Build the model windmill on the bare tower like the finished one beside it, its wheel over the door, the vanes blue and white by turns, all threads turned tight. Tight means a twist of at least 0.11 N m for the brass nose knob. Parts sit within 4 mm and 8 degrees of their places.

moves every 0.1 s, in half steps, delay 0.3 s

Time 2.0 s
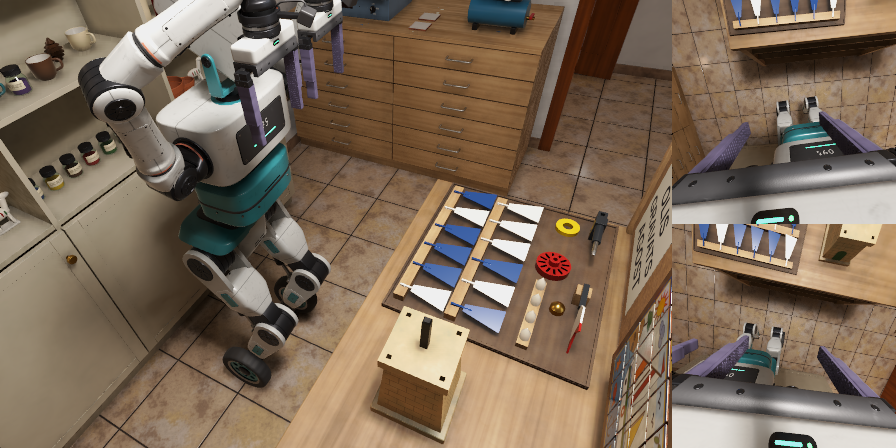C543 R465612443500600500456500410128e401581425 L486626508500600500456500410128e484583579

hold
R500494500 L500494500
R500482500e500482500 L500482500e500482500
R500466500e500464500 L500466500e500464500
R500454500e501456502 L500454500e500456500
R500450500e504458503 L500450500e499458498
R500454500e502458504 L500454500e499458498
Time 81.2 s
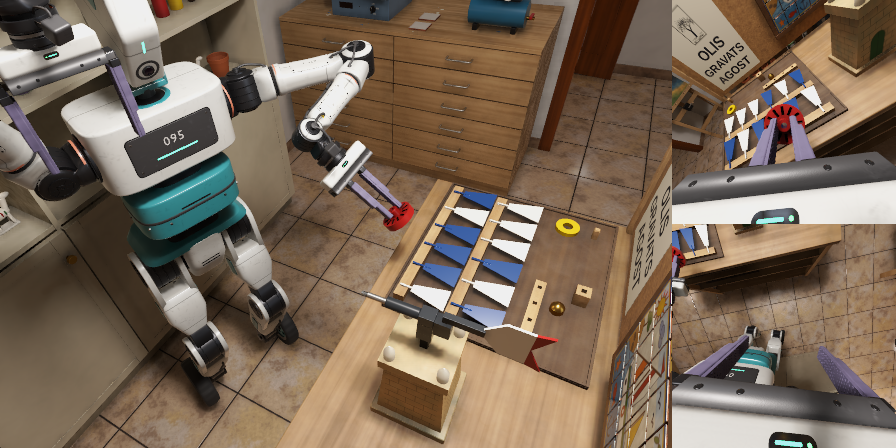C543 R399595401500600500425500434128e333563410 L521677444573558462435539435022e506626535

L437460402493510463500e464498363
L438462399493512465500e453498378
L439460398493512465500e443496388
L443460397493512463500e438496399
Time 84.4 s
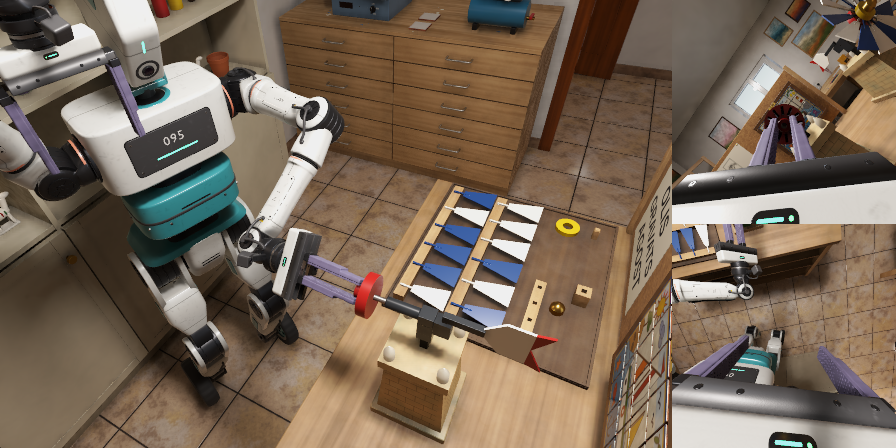C543 R399595401500600500425500434128e333563410 L500652370578483439467571438022e483626466

L510500497
L509500495
L511500495
L511500495
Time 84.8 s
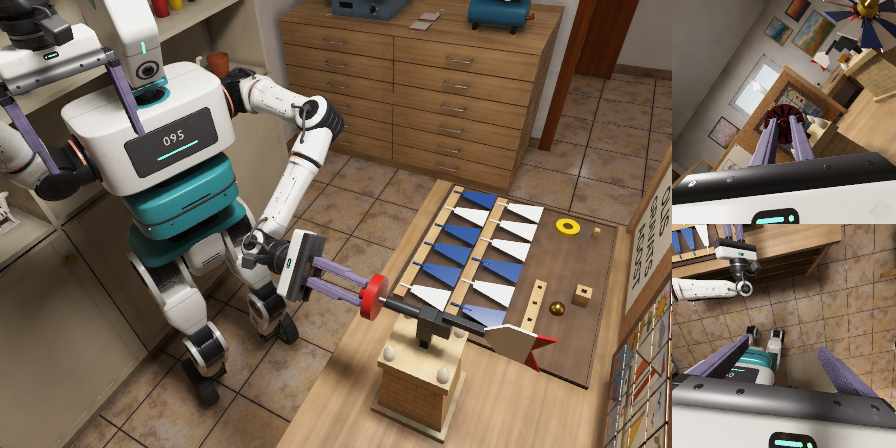C543 R399595401500600500425500434128e333563410 L502652368578483439467571438022e483625466

L509500495
L507500496
L505500497
hold
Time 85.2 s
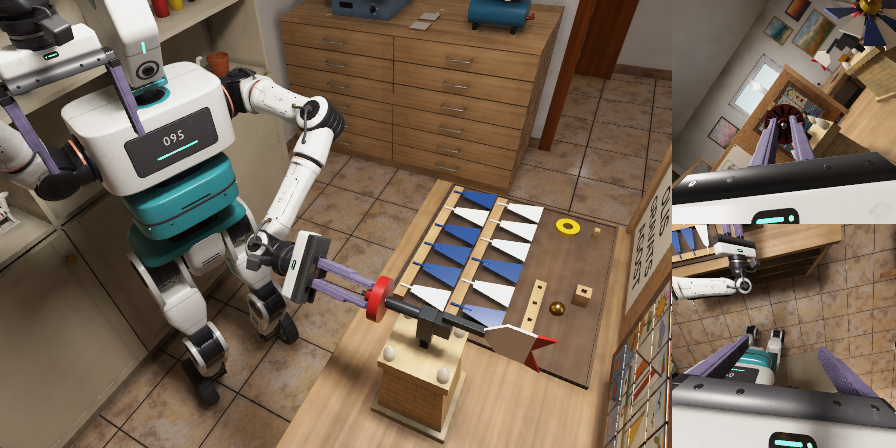C543 R399595401500600500425500434128e333563410 L505652367578483439467571438022e483626466

hold
L502502499
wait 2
L502500499
L500500500
hold
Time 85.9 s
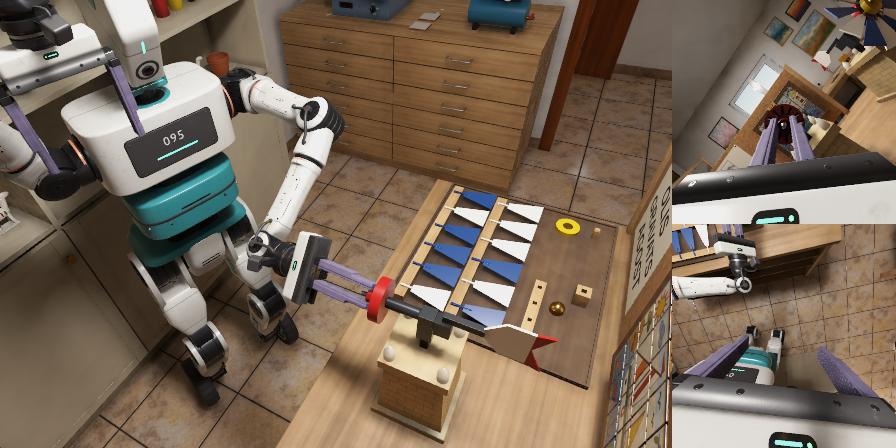C543 R399595402500600500425500434128e333563410 L505652367577483439467571438022e483626466

hold
hold
L500500500500500500516
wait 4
L491500505
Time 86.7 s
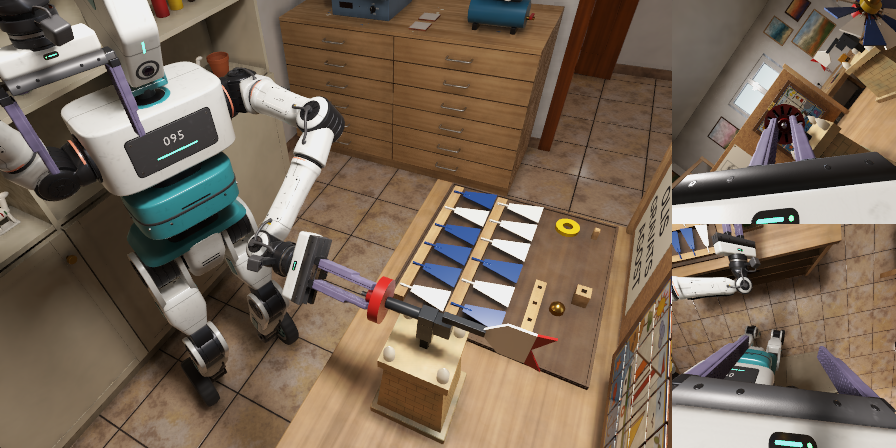C543 R399595401500600500425500434128e333563410 L505652367577483439467571438029e483626466

L480500513
L469500518
L462500522
L471510531498496505500
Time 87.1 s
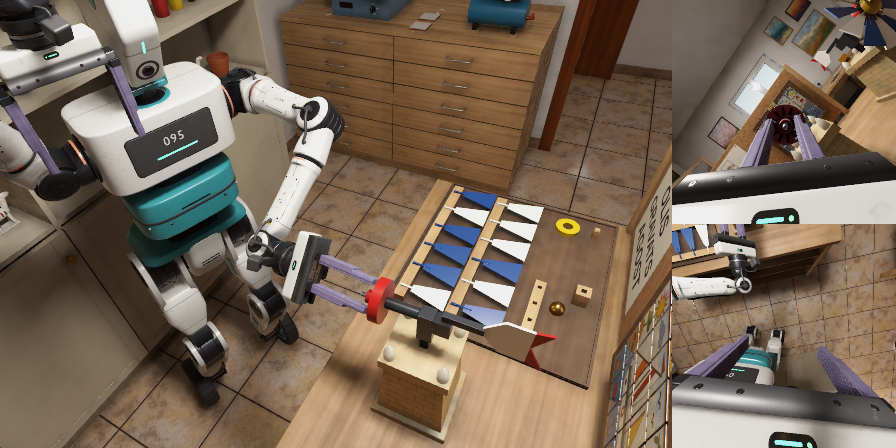C543 R399595401500600500425500434128e333563410 L504652367577483439467571438038e483626466

L487524545497494515500e508504507
L525540553495490530500e527506527
L563554553494486541500e543514545
L590562549495484547500e550518558
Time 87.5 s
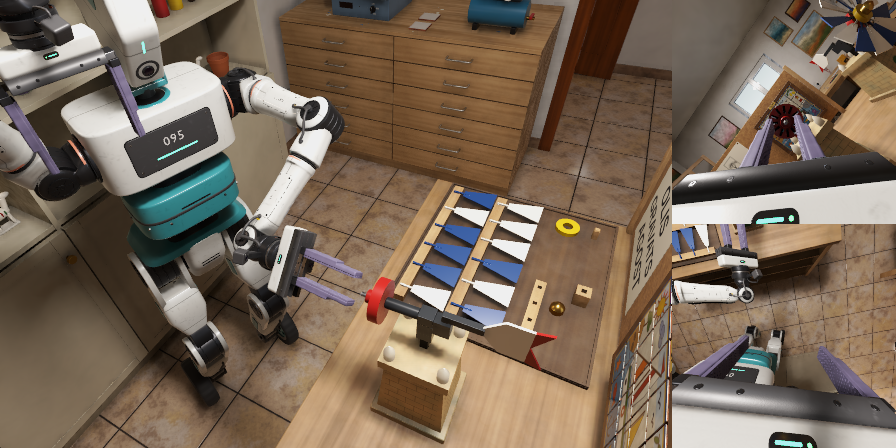C543 R399595401500600500425500434128e333563410 L497653373578485440466571438038e483626466

L602562542494484550500e552518568
L608556537492484551500e546512569
L610556536492484551500e540506569
Re501502502 L607558533493484553500e533510564
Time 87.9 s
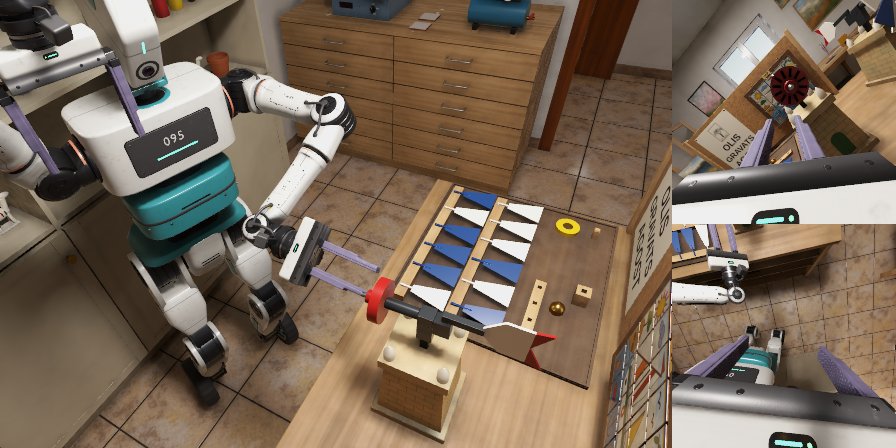C543 R399595401500600500425500434128e333563410 L509664384585506448454557432038e491629475

L605554534492484556500e526510556
L599562535491484554500e523510549
L592572536493484553500
L576578531496486545500
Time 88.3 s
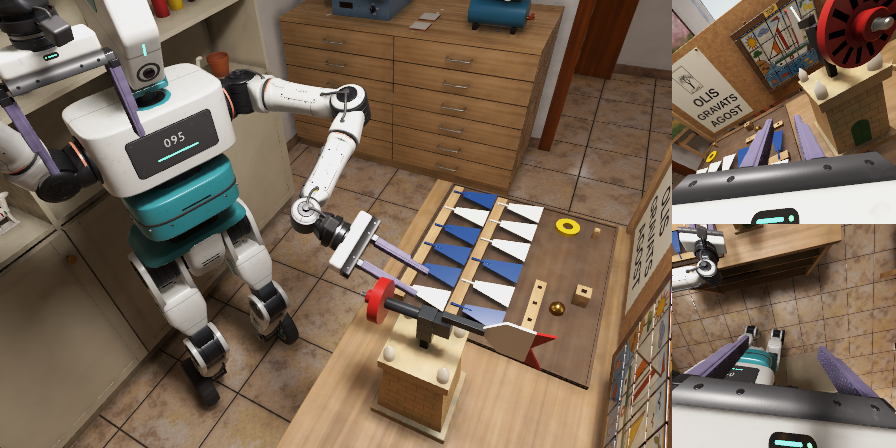C543 R399595401500600500425500434128e334563410 L533677392582538457445532423038e500632490

L554586526495490534500
L531578518497494520500
L513560509499498507500
L500534500
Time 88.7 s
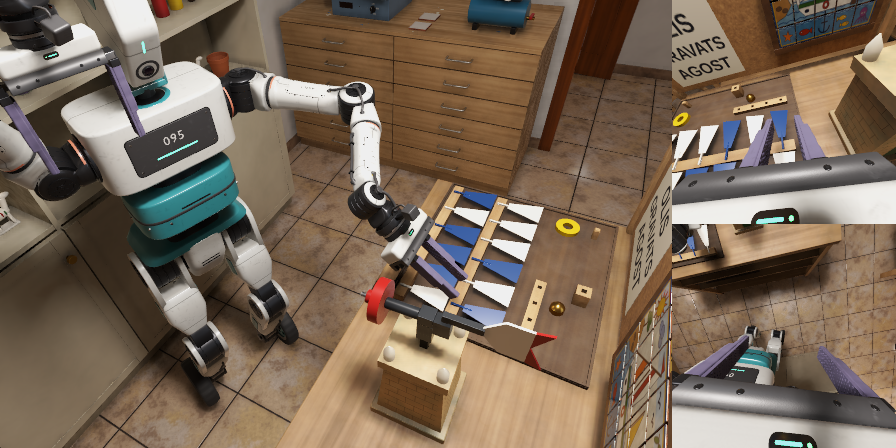C543 R399595401500600500425500434128e333563410 L553692399567565464448506415038e504636498

L498512501
hold
hold
L500512500500500500477e499498498
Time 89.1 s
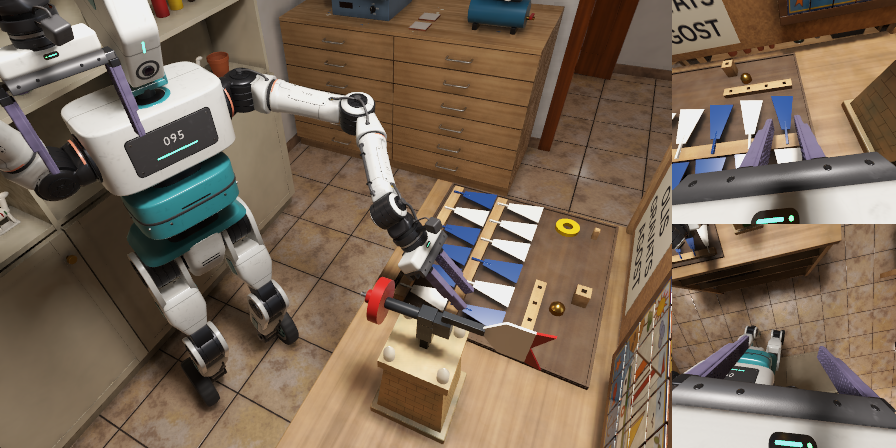C543 R399595401500600500425500434128e333563410 L558706402561571465450500413038e503642498

L498524501
L498526501
L498522501
L500510500
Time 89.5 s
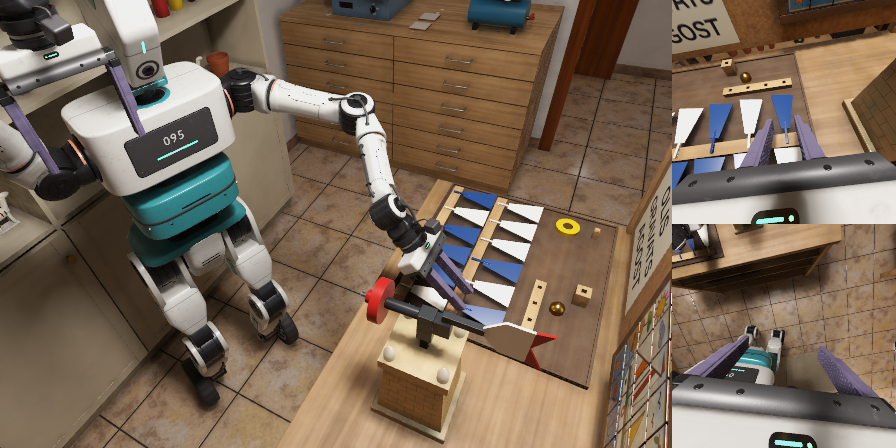C543 R399595402500600500425500434128e333563410 L557707402561571465450500413038e503642498

L500504500
hold
hold
L499500498500500500485
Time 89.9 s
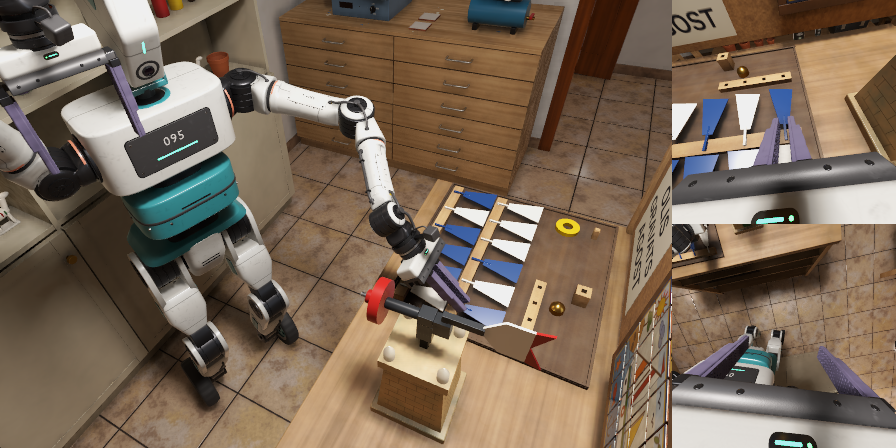C543 R399595401500600500425500434128e333563410 L557711402561570465450500413015e503644497

hold
hold
hold
hold
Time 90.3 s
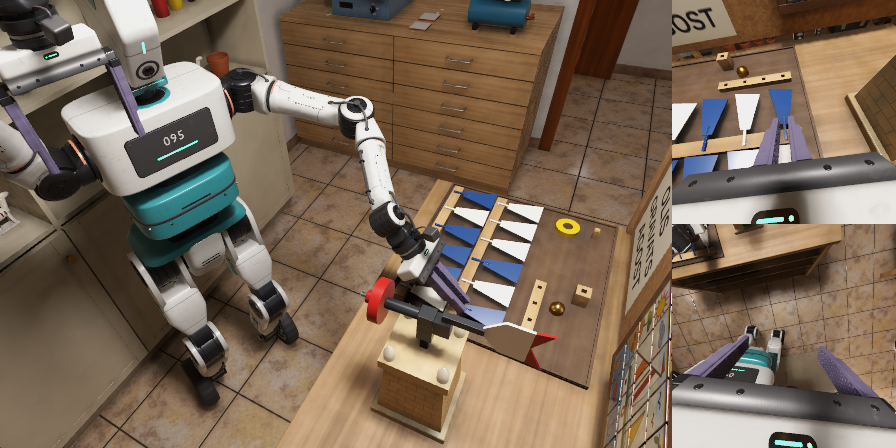C543 R399595401500600500425500434128e333563410 L557712402561570465450500413015e503644497

hold
L500496500
L500484500
L498468501
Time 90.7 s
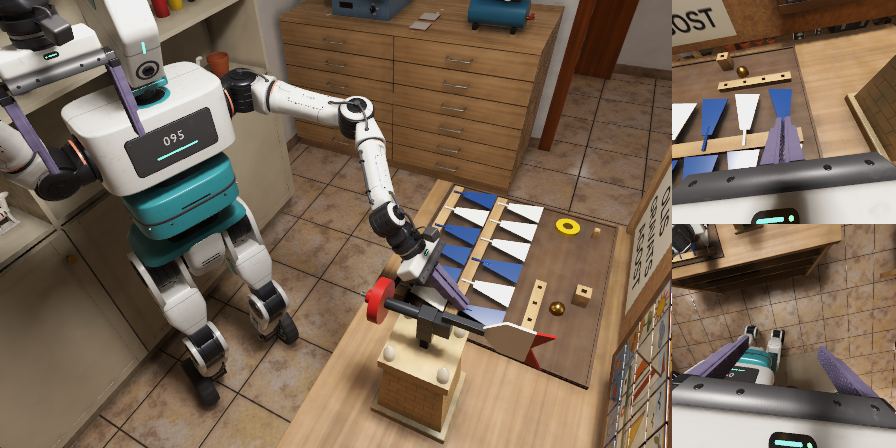C543 R399595401500600500425500434128e333563410 L557712402561570465450500413004e503644497

L497454504502502499500
L492446506507506496500
L470446515520522487500e509460522
L449448524533540477500e513452534
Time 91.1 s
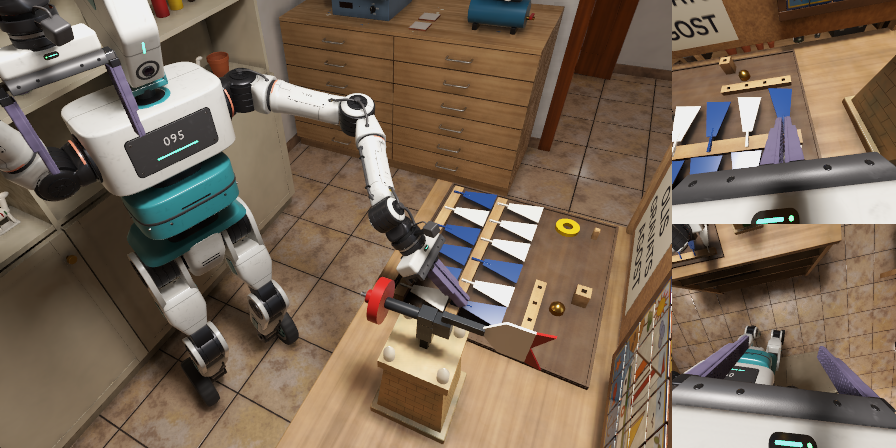C543 R399595401500600500425500434128e333563410 L557707402561570465450500414004e503642498

L441456525541550470500
L438470523546554467500
L437476517548556467500
L437480509548556467500
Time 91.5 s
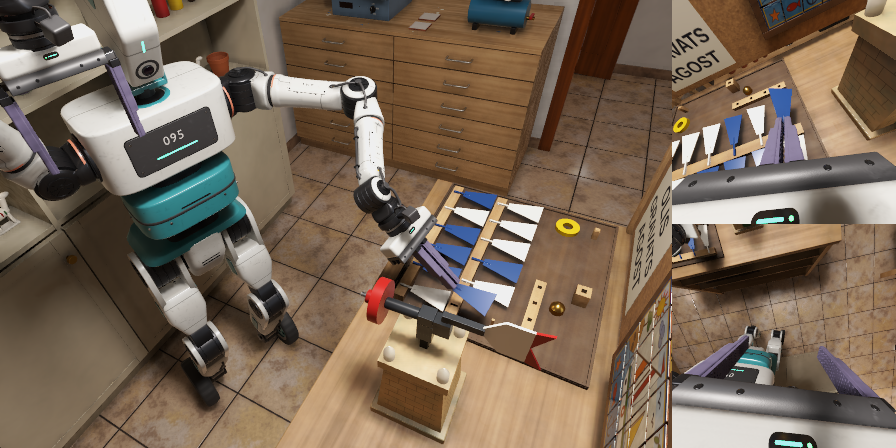C543 R399595401500600500425500434128e333563410 L549695406563569463434522428004e505634503

L439480504548554467500e496462497
L440480497547556465500e493460486
L438478489546556467500e490460480
L437476483546556467500e486460473
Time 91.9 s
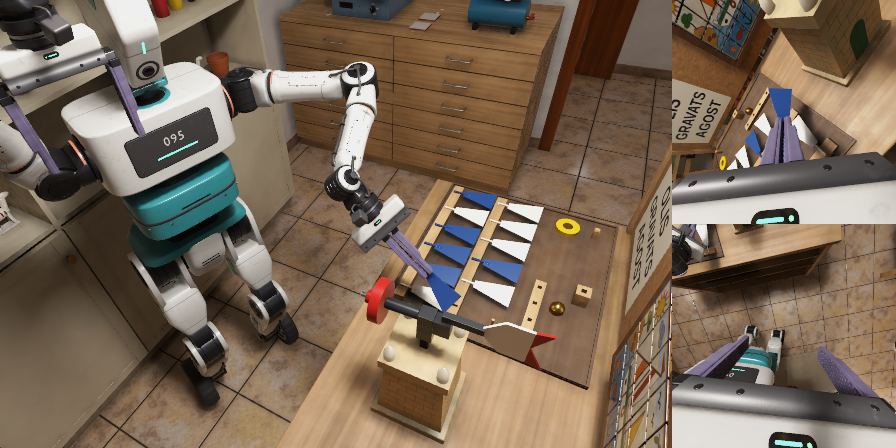C543 R399595402500600500425500434128e333563410 L535690409564566460424560475004e506627507

L438474475546556467500e482456469
L439474468546556467500e477456460
L437472460548556467500e472452454
L438468453547556465500e465450448
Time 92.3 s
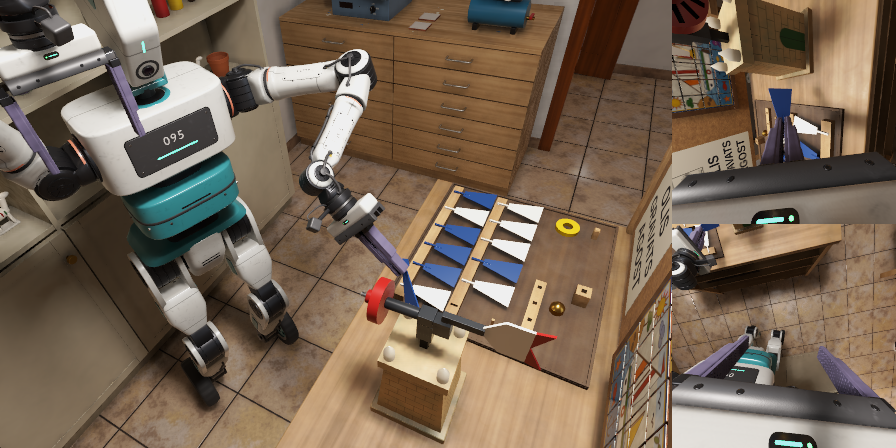C543 R399595401500600500425500434128e333563410 L521684407563564456444577531004e504618504

L437466442545556466500e458454443
L436464432546556467500e449456440
L441460420544556468500
L448458412543552469500
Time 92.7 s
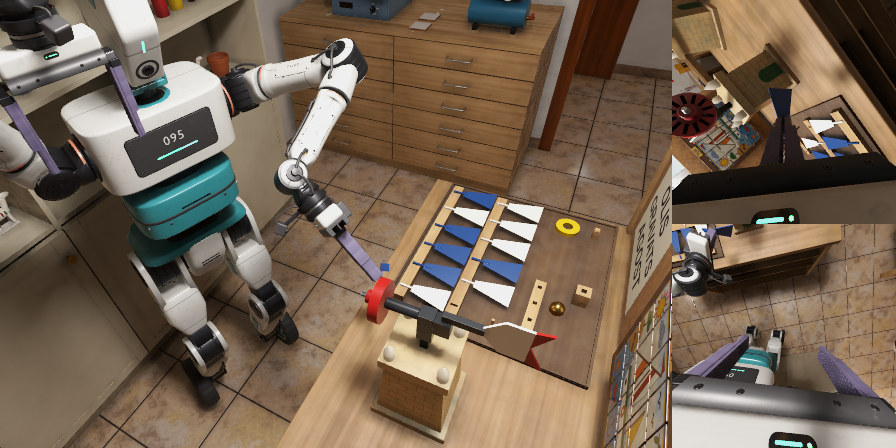C543 R399595401500600500425500434128e333563410 L507678397560564452487567573004e497607494

L468464411535544476500
L492472419524534481500
L516482443512520489500
L527492466504508495500
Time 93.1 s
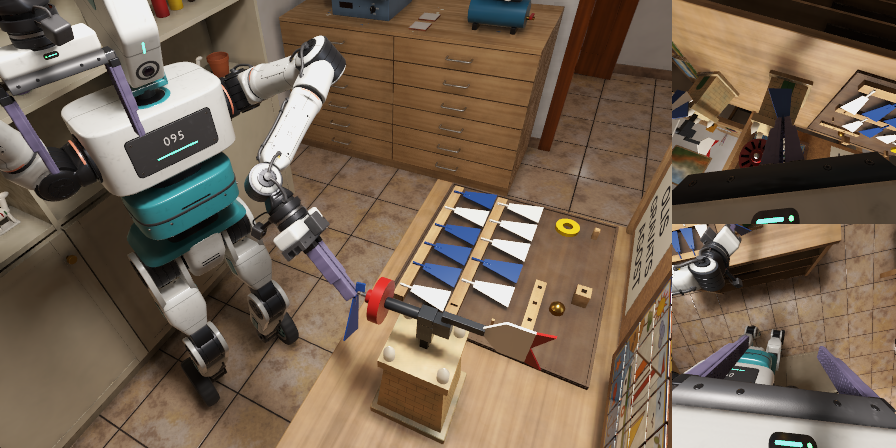C543 R399595402500600500425500434128e333563410 L495669379556567451532537587004e485599479

L521498485
hold
L503500501
hold
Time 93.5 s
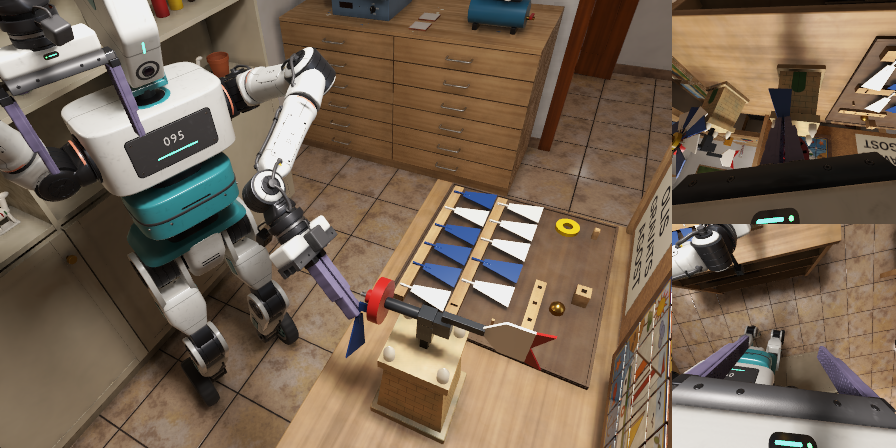C543 R399595401500600500425500434128e333563410 L498666368555568451545526585004e480602472

hold
L505500497
L509498495501498497500
L509500495
L509500495
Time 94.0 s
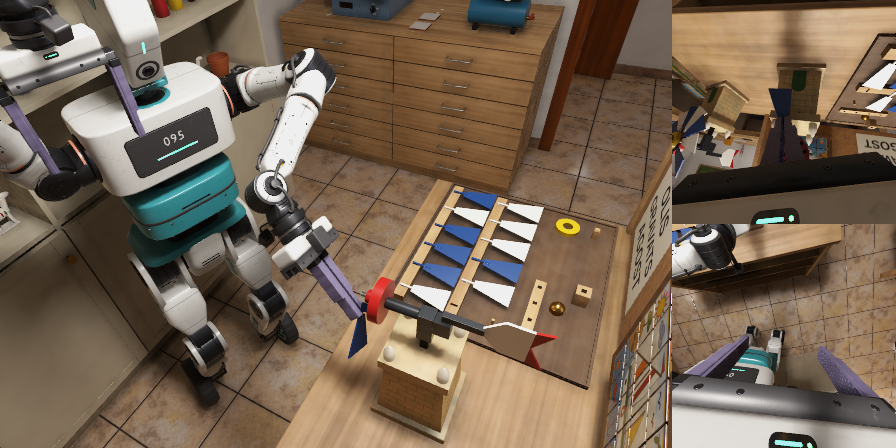C543 R399595401500600500425500434128e333563410 L499666368555567450545526585004e480602472

L511500495
L511500495
L511500495502500499500
L510500497505500497500
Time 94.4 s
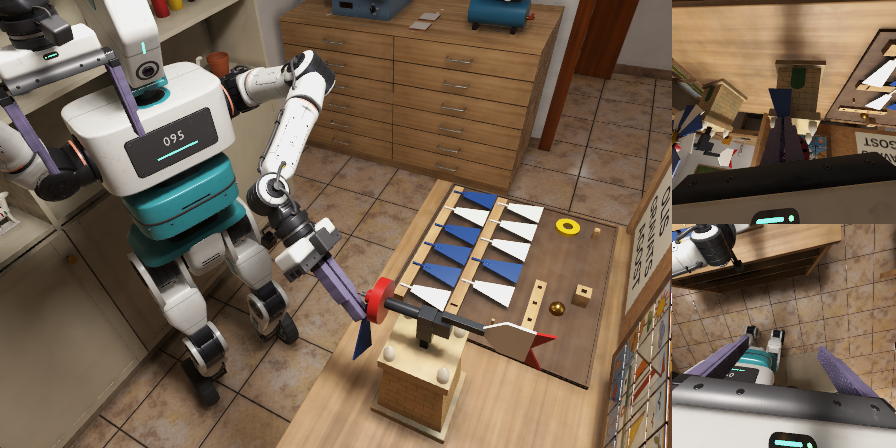C543 R399595401500600500425500434128e333563410 L501666367556567451545525586004e480603471

L510502502514500493500e480498483
L511502508525500487500
L508502512529500485500
L505502511525498487500
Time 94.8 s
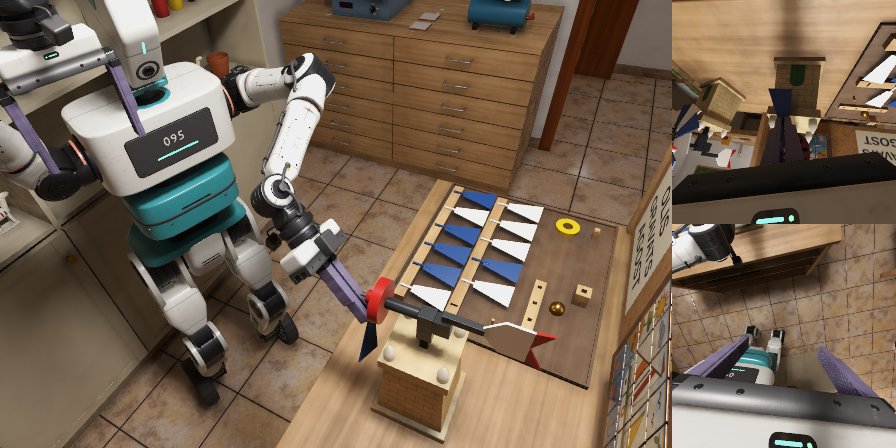C543 R399595401500600500425500434128e333563410 L503665366556567452545523586004e479604470

L504500507516498492500
hold
hold
L500500500500502500510
